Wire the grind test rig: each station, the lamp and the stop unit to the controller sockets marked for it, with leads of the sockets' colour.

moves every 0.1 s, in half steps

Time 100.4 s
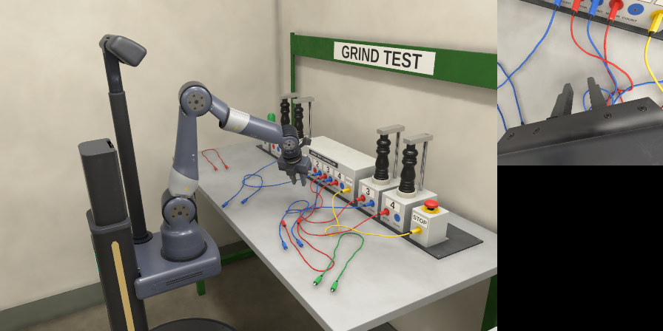C522 R538662610521590538587500451028e454570571

R454510393498450500500
R452510391500448500500
R452510391500448500500
R454514395498450500500
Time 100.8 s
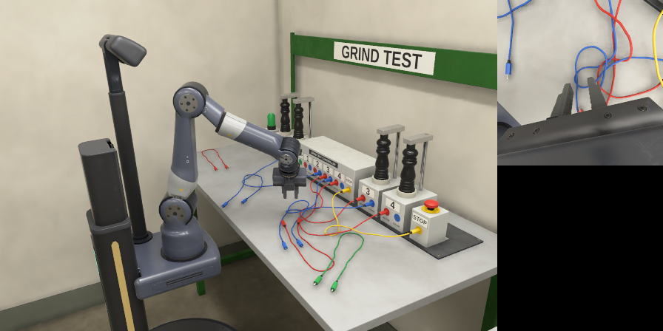C522 R528664587507590544599499486028e452569565

R458520397498452502500
R466528418498462502500
R481534452498474500500
R490530479498486500500
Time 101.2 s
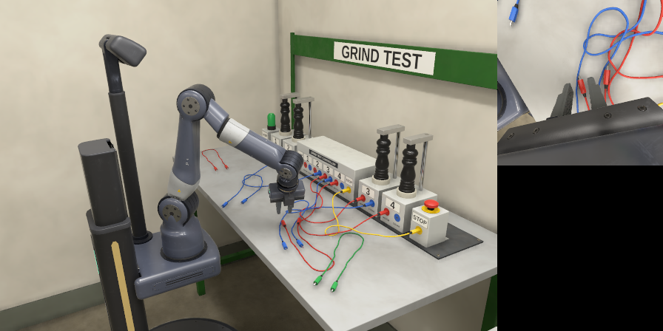C522 R520671570494590543599499516028e456570560

R497516492
hold
hold
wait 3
R502500500
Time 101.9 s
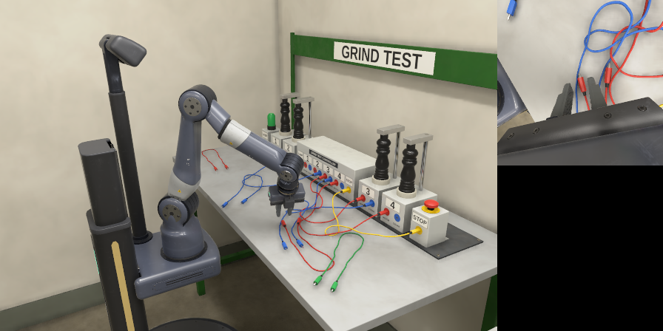C522 R520672569493590543599499516028e457571560

hold
hold
hold
R496518498498500502489
R497538494
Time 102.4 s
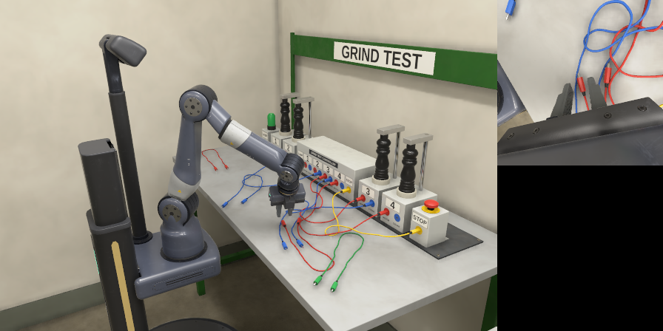C522 R520674569493590542599500516024e458571560

R499540494
R498532498
R500520500
R500512500
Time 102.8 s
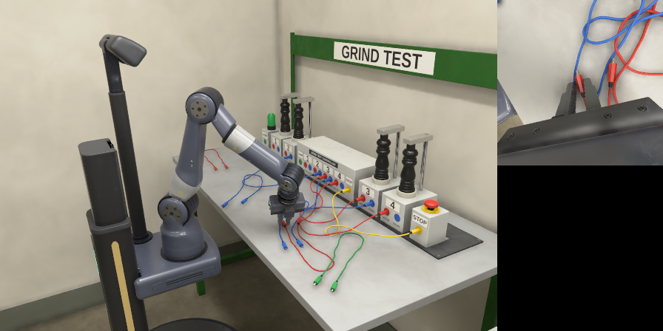C522 R520680568493591542599501516017e463572559

hold
R498502500
R498502500500500500483
hold
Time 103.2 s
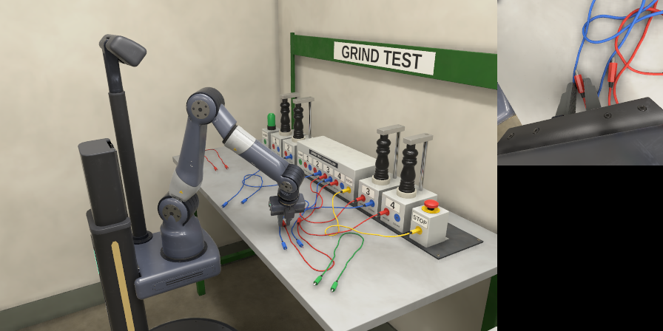C522 R520681568493591542599501516017e463573559

R500502500
hold
hold
hold
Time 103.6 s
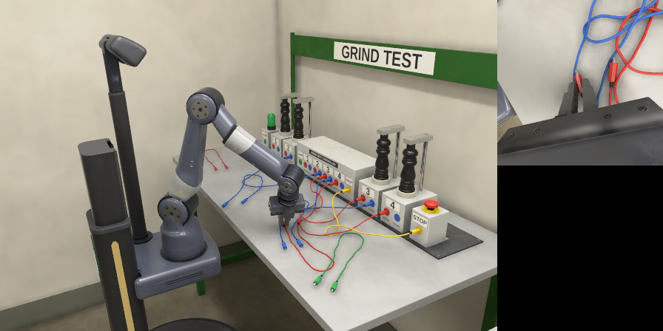C522 R520681568492590542599501516011e463573559

R502490500
R502478500
R500466500
R498464500
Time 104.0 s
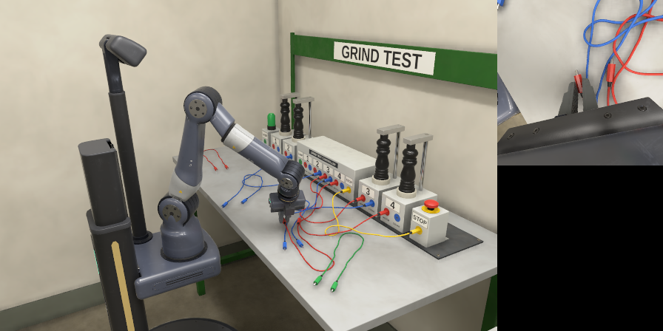C522 R520678568493591542599501516011e461572559

R500474500
hold
hold
hold
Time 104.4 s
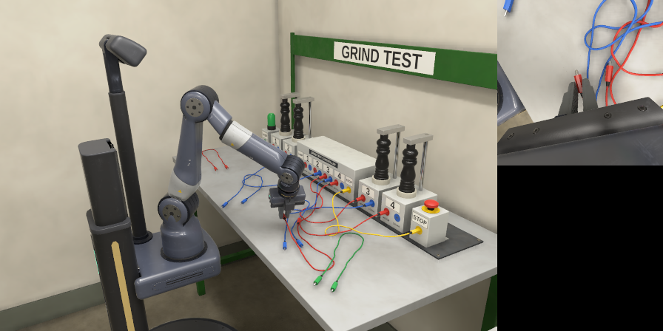C522 R520674569493590542599501516011e459571560

R498476502500504500500
R499452510500508500500
R497428530500512498500
R497414552500520500500
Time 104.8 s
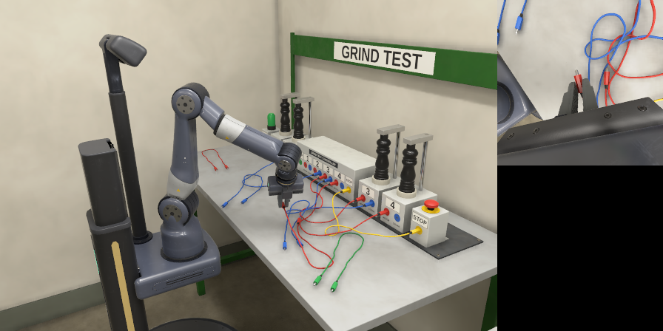C522 R520662573496591542600500509011e452569562

R495414574500526500500
R491426588500528500500
R486444599500530500500
R484462607500530500500
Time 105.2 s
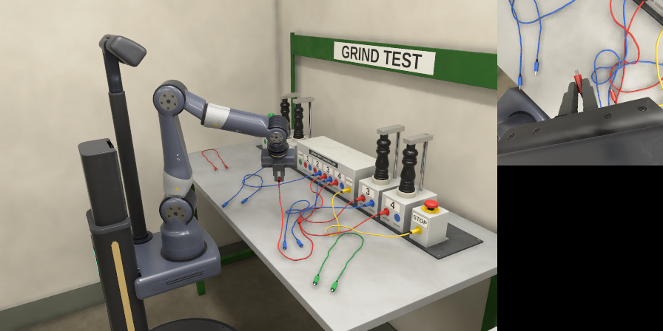C522 R518648593506591541599500487011e437567566

R481478613500528500500
R481486615502528500500
R481494615502528500500
R481498617500528500500
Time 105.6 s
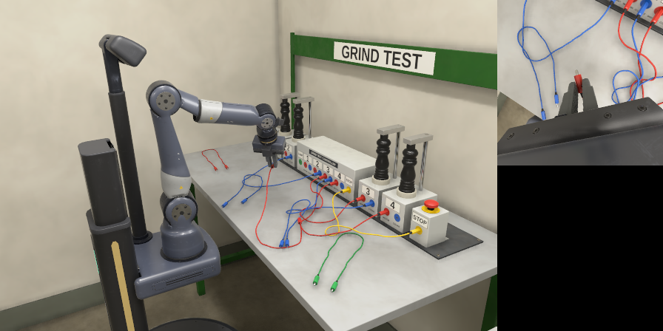C522 R514645618514591539594500467011e431567565

R483502615500528500500
R485506617500528500500
R489510615500528500500
R491512616500530500500
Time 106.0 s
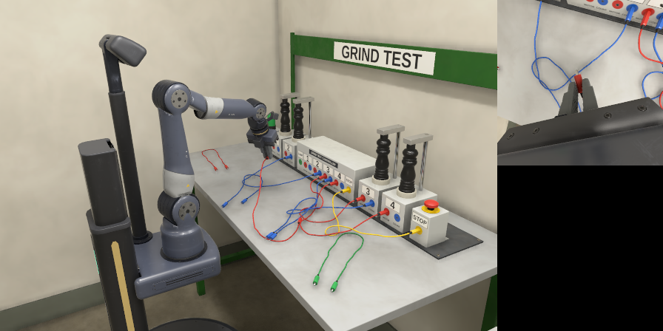C522 R511646643522591534585499447011e436567569

R495516614502528500500
R499520614502528500500
R503524615500528500500
R505526613500528498500
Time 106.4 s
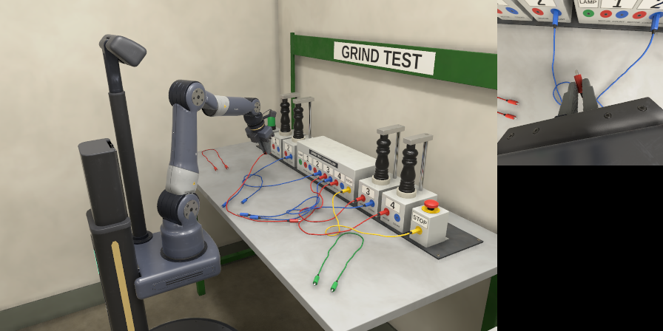C522 R510651668529591529572500430011e446570584

R509528611500528498500
R511530610500528500500
R514532608500528500500
R514534604502528500500
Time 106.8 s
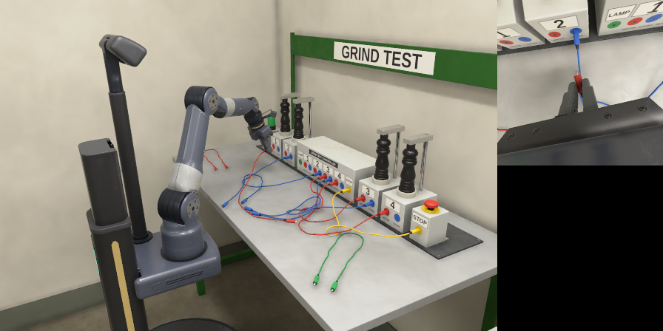C522 R513657693534591522555499417011e454579606

R523544595502526500500
R535552578500522498500
R535550550500514498500
R528538525502506500500
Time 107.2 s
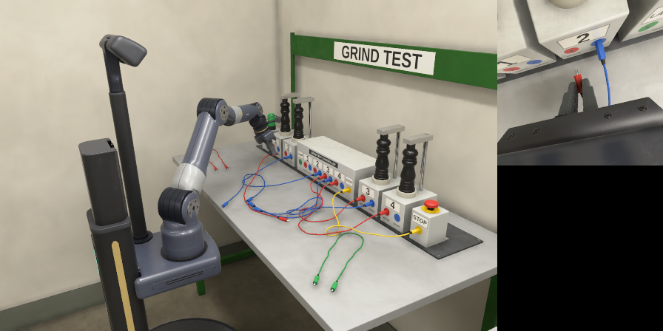C522 R519667707537591516544498410011e460594624

R515516508
R504504500
hold
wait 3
R498496496
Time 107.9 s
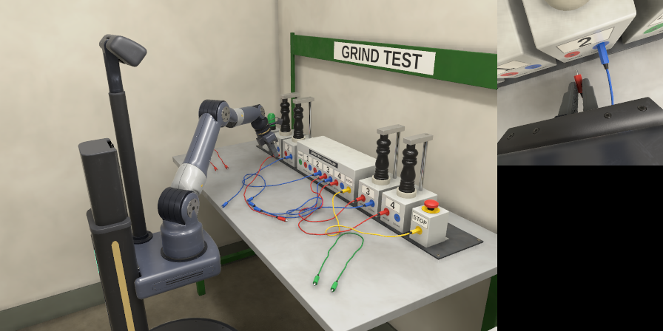C522 R521670708537591517543500410011e462596625

hold
hold
hold
R518496504
R531496511502500498500
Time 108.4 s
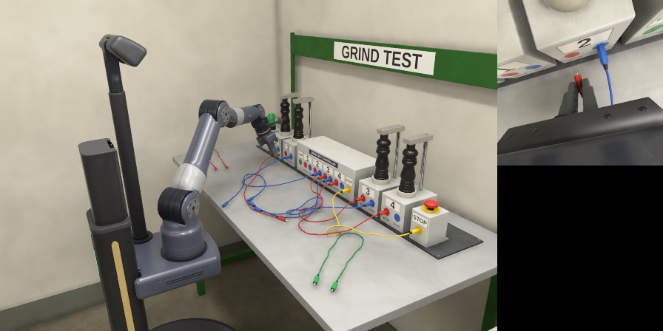C522 R521669708537591517543500410011e463596626

R531498511
R521496508
R517496508
R517498508
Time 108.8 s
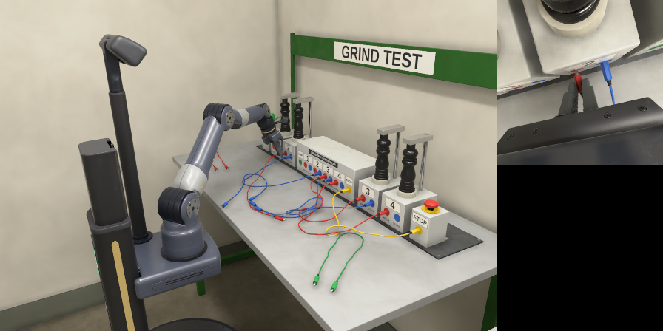C522 R527669711537591518543500410011e466600628

R521500508
R525500508
R523500508
R518498506
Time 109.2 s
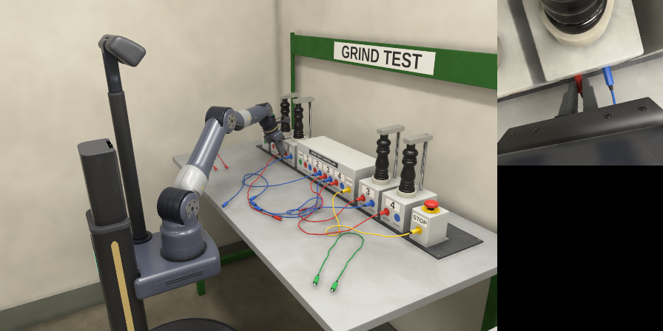C522 R529669712536592517543499410011e467603630

R508498501
R500498498
R500498496
hold
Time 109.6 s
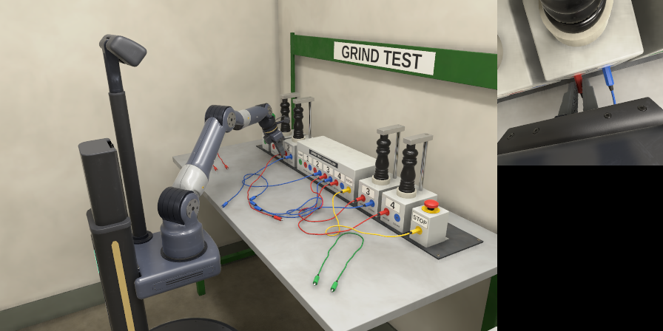C522 R529669712537591518543500410011e467602629

hold
R500498498500500500500
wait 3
R498498498500500500517
hold
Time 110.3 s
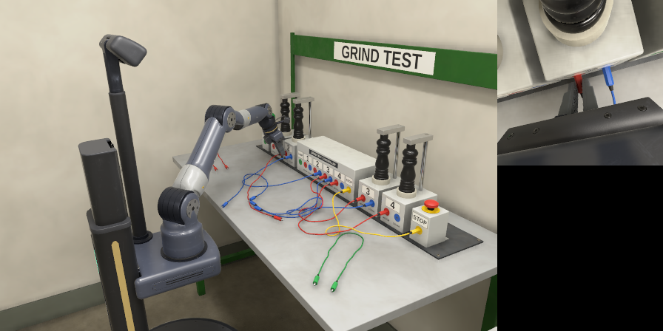C522 R529669712537591518544500410012e467602629

hold
hold
R497490494
R489472489500500498500
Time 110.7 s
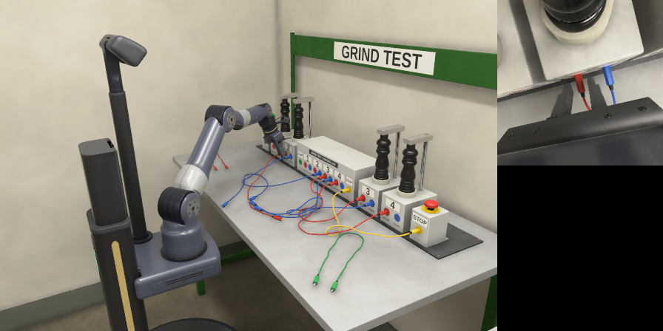C522 R529669712537591518544500410028e466601628

R481456472500504498500
R472448439500514500500
R473456409500522500500
R481478390500528500500
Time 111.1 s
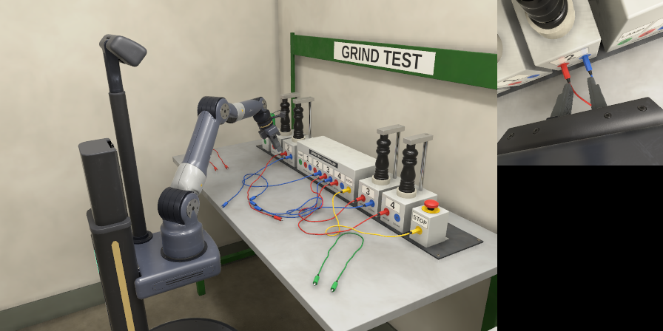C522 R524659700539591515535500406028e461590619

R490498380500530500500
R494506377500532500500
R494506377500532500500
R494506377498530500500
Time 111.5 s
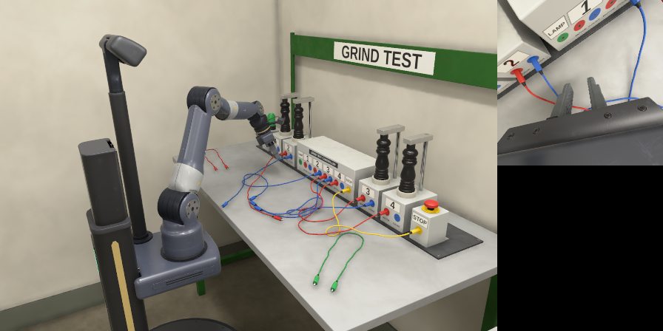C522 R522660677541591507515500401028e455578604

R492506375498532500500
R492506377500532500500
R494506377500530500500
R494504377498530500500
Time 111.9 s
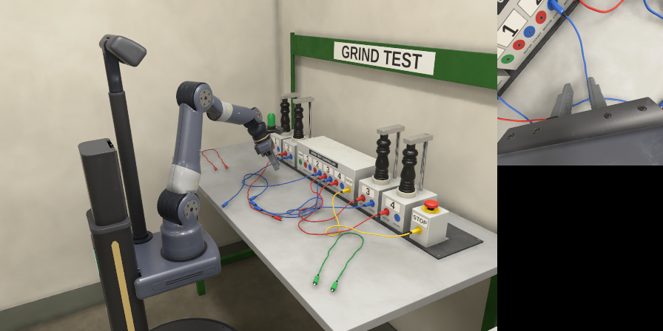C522 R520662647542591496490501401028e450572589

R494506377498532500500
R494506377498532500500
R494506377498532500500
R492506377498532500500
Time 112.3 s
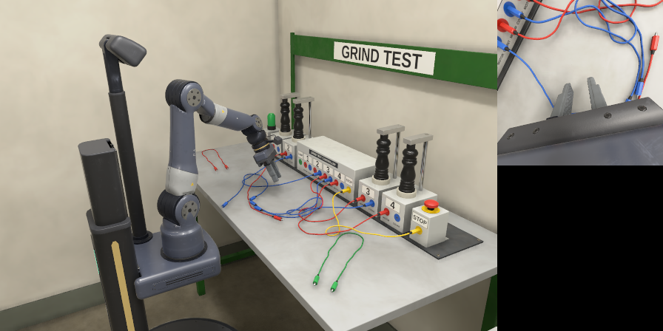C522 R518664621540591486466500406028e444568577

R492506377498532500500
R494506377500532500500
R496508379500530500500
R495512383498528500500
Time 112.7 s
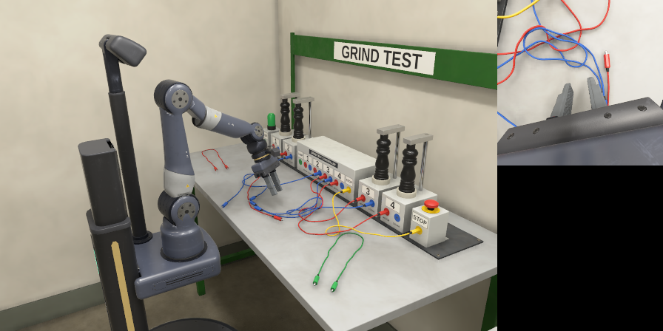C522 R517665598536591478448500415028e437567569

R494520401498526500500
R496530437498518500500
R501530470498510500500
R503516490
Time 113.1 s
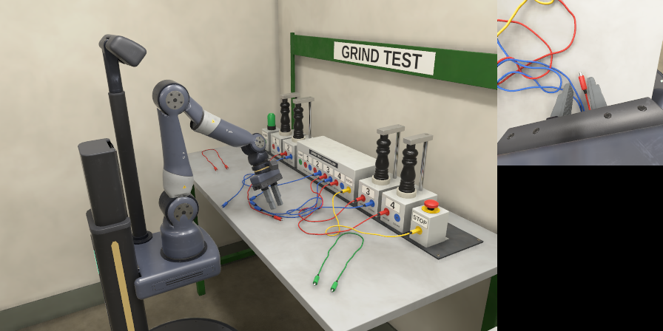C522 R515671580532591472435500424028e436567568

hold
R500500500
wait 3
R502500500
hold
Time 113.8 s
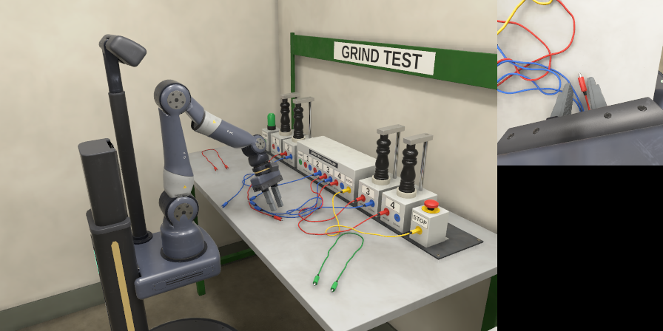C522 R516672580532590471434500425028e437567568

hold
R500500500
hold
R500500500500500500489
R498508500
R496520502502500500500
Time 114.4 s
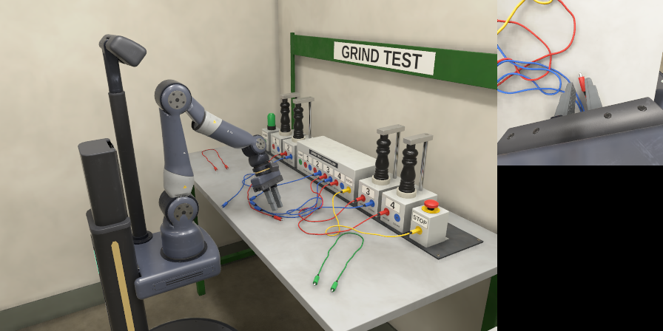C522 R516672580532590471434500425019e438567568

R496524502
R496524500
R498524500
R500526500
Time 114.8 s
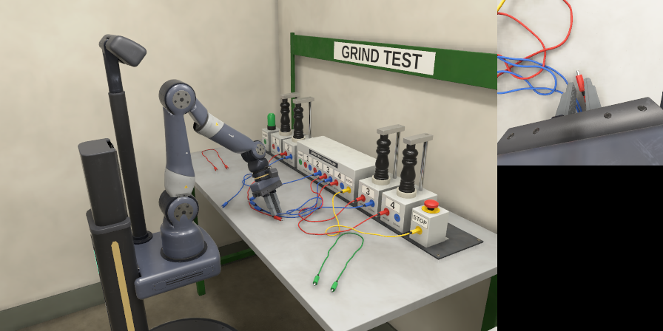C522 R515678580532591472434500425017e441567570

R500522498
R500514498
R500506498
hold
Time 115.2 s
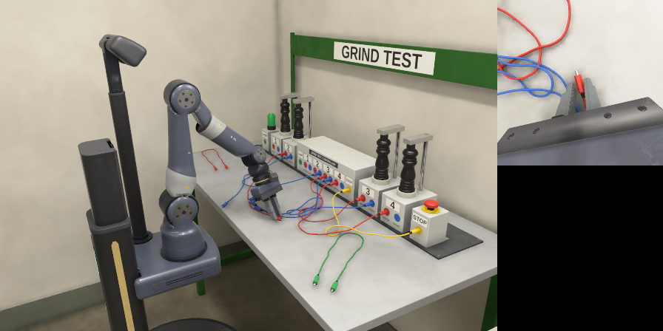C522 R515681580532591472434500425017e444568571

R500500500
R500500500500500500483
hold
hold
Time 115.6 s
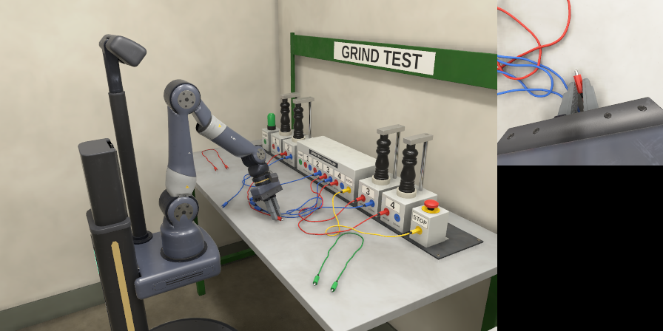C522 R515682580532591472434500425011e444568571

hold
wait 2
R500476500500498500500
R498450502500492500500
R495422510500482500500
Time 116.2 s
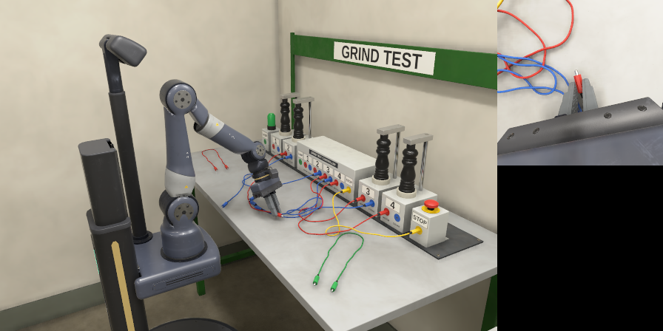C522 R515676580533591473436500423011e439567569

R492402517500474500500
R487392533500468500500
R481396546500466500500
R484402561500464502500
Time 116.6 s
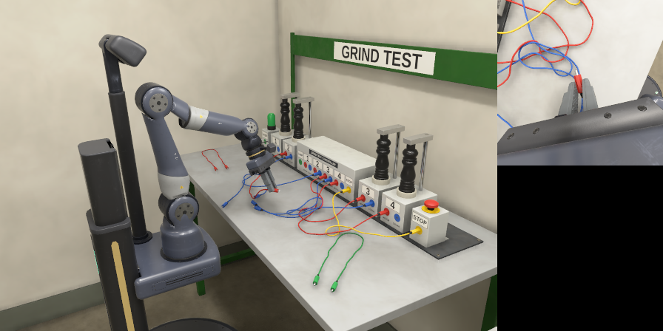C522 R513657586538590480452500412011e423567560

R491414573500464502500
R509438589502464500500
R526460603502464500500
R540482608500464500500
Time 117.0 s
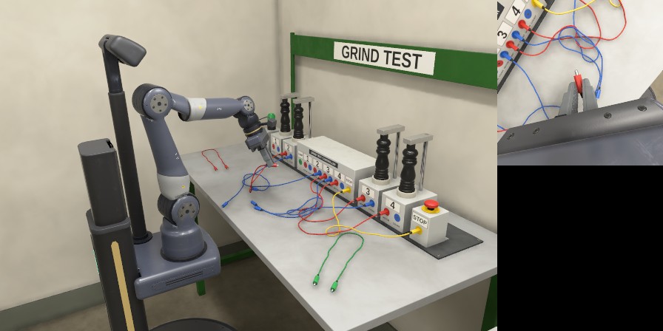C522 R513640603542590491478500402011e425567560

R548500607500464500500
R554514606502464500500
R558524606502464500500
R559534600502464500500
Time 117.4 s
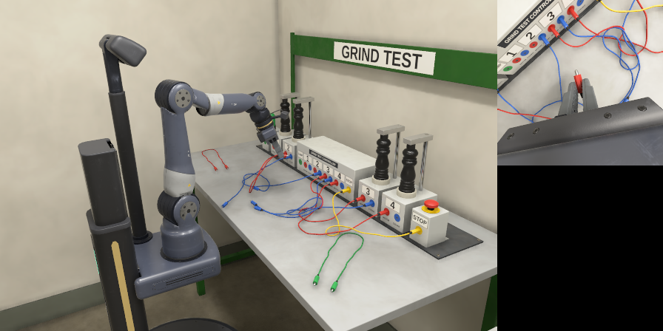C522 R525641630542591503508500400011e440567573

R562546590502464500500
R561564574502464498500
R560582560502466498500
R558588544502472500500
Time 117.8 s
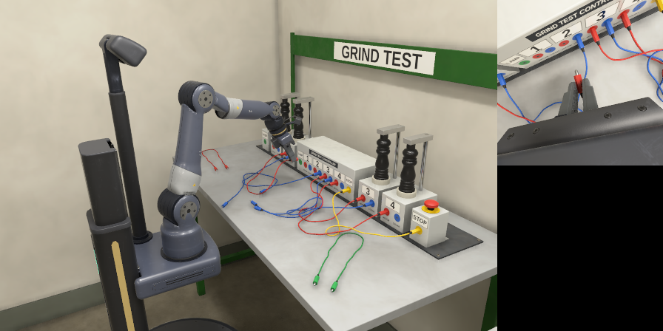C522 R537654647540591514534500406011e455572586

R555586533502478500500
R546566523
R533544513
R518520504500500498500
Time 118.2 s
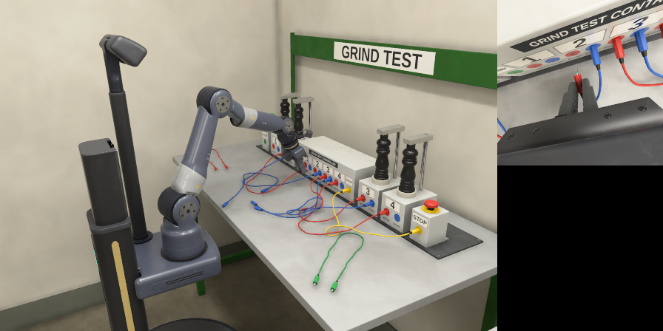C522 R547668653538591518543500410011e467579594

R506506499
hold
hold
hold
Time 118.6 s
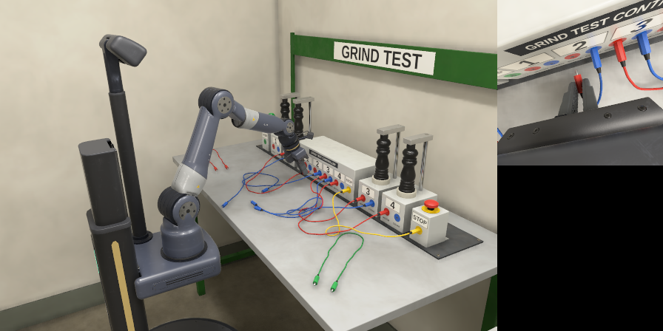C522 R548670653538590518543500410011e467579595

hold
R498498496
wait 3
R514498505500500502500
R527498513
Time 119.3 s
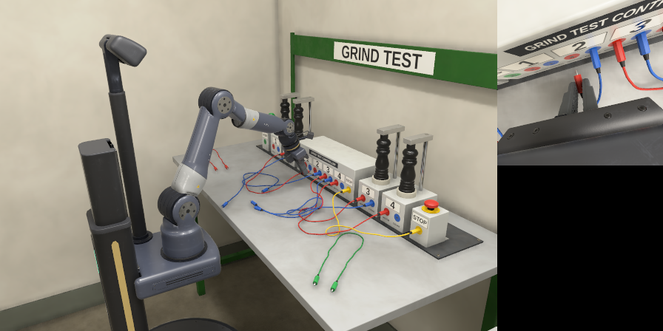C522 R549670654538591518543500410011e468580595

R527500513
R519500508
R518498506
R517498508
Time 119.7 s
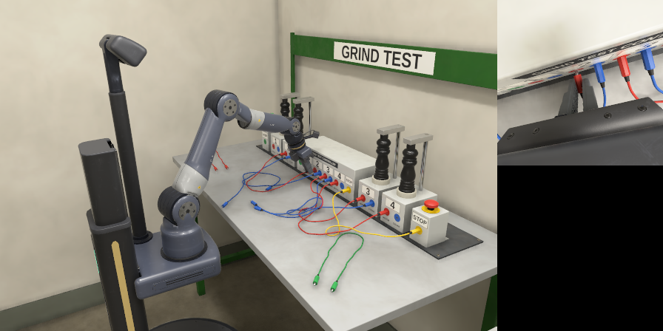C522 R554670656537591518543500410011e472582598

R521498508
R525498510
hold
hold
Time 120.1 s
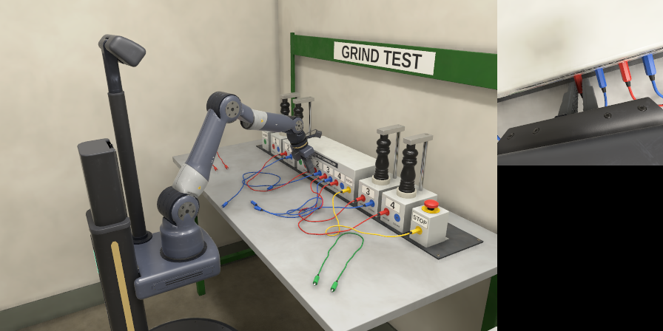C522 R555670657535592517543500410011e474584599

R508498503
R502498500
R500498498
hold
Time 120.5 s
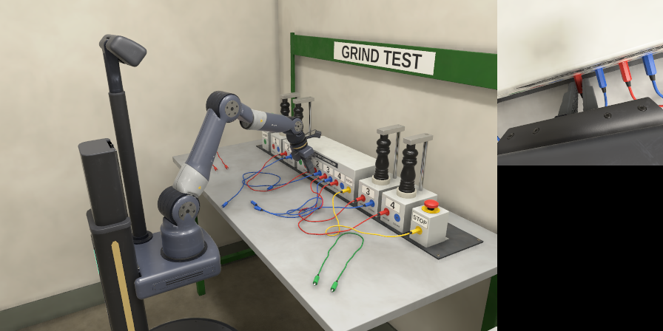C522 R555670657537591518543500410011e473583598

hold
R502496498500500498517
hold
R500498498
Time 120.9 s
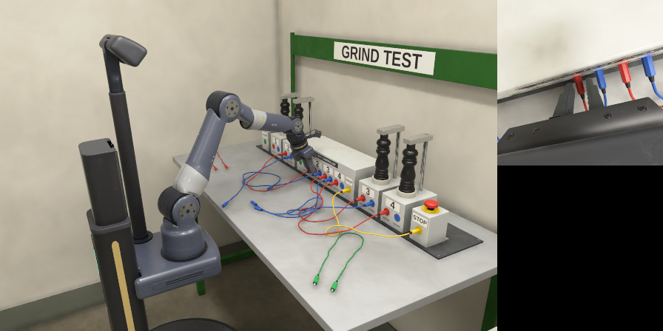C522 R556670657538591518543500410027e473583598

hold
hold
hold
R492488495
R485472490
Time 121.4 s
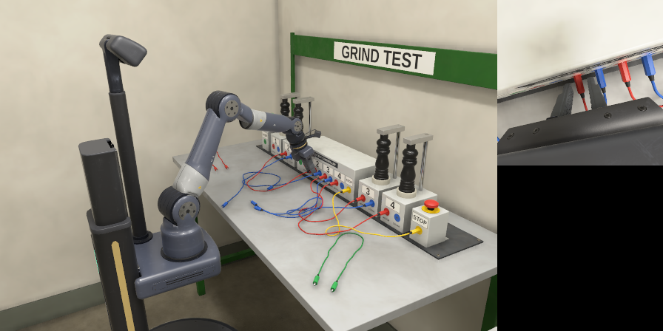C522 R555669657538591518543500410028e472583598

R466458479500488500500
R443452462500466500500
R425462444500446500500
R416484434502434500500
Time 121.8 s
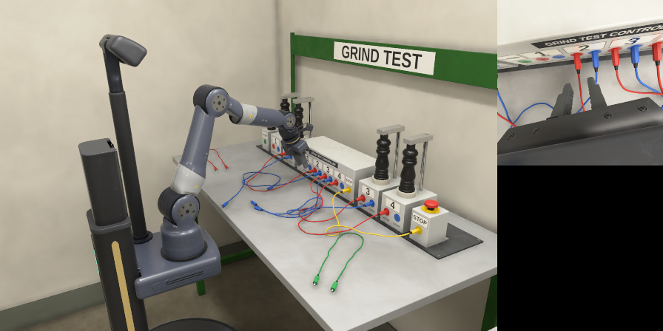C522 R544661649533591526563500422028e462575588

R412504429502428500500
R411510427500426500500
R409512425500424500500
R409512425500424502500
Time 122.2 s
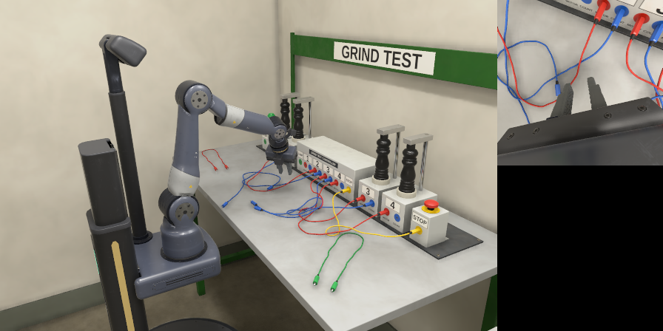C522 R525662634515590540594499465028e451569576

R407512425500422502500
R405512422500420500500
R411514427502424500500
R414520429500426502500
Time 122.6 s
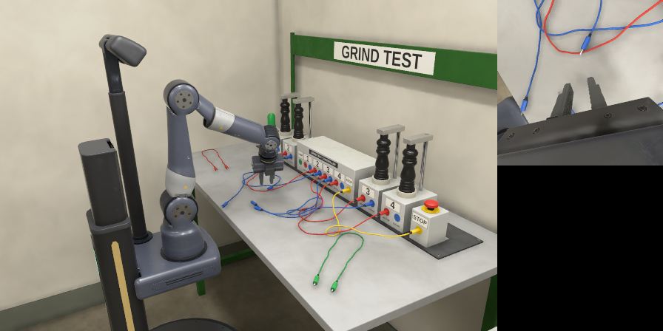C522 R505665618492590542598499522028e443568569

R431528443500440502500
R459534466500462502500
R483530484498480502500
R495516493
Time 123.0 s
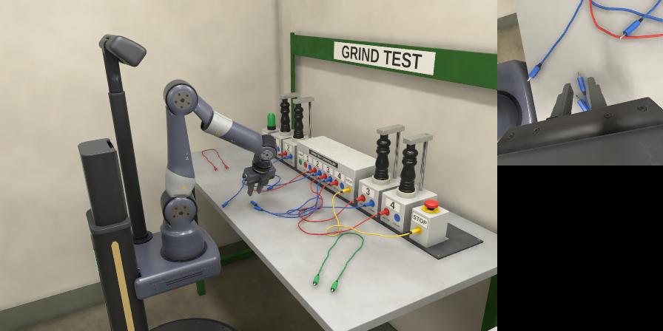C522 R495671610478590537586499551028e443568569

hold
hold
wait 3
R502500500
hold
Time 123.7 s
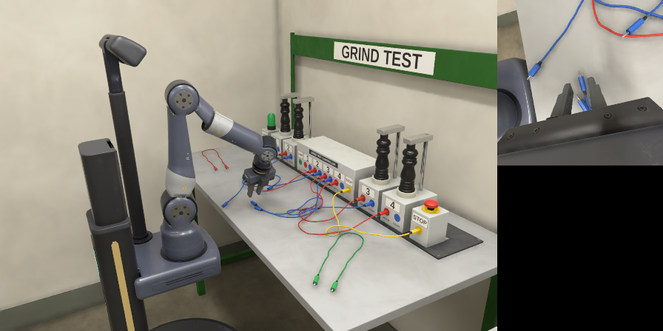C522 R495672610478590537586500552028e444568569

R500500500
hold
hold
R500518498
R498538496
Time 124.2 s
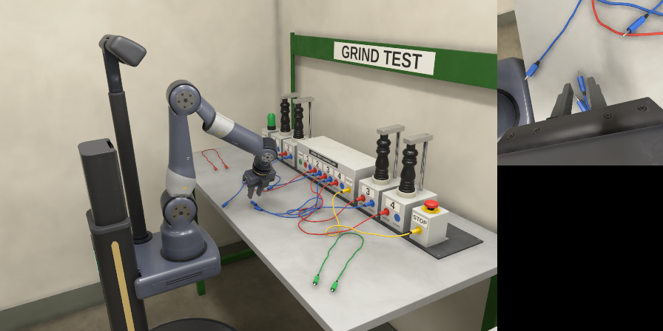C522 R495675610478590537586500552028e445568570

R498542498500502500500
R500534498
R500524498
R500514500
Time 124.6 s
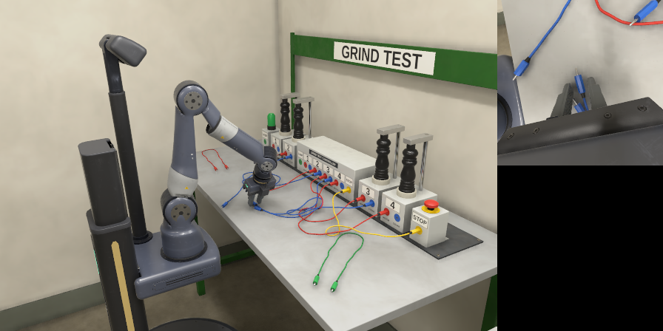C522 R495682610478590537586500551028e450569571

hold
hold
R500500498500500500472
hold
hold
